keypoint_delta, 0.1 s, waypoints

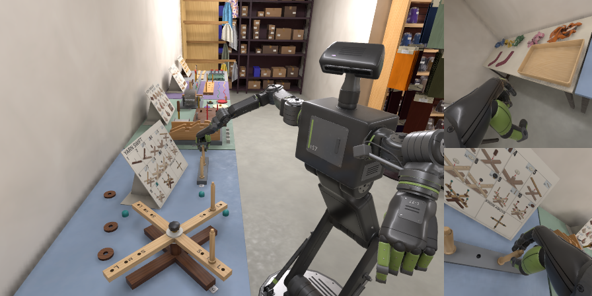R -92 650 1401, -1 100 -1, -96 0 27, 9, tips 15 34 124, 23 59 125, 6 58 125, -10 40 62, -21 40 55. L 293 398 373, 0 100 0, 57 0 82, 38, tips 15 -11 114, 15 -83 115, 6 -43 74, -10 -40 66, -21 -39 59. Base. Camera 772, 1 42 91, 100 -1 0

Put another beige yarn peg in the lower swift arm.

R499499499492501504510501499t501507498i500496499m500497499r500500500l500500498 L500500501498500495503500502t500499500i500500500m500500499r500501500l501501499 B500500501
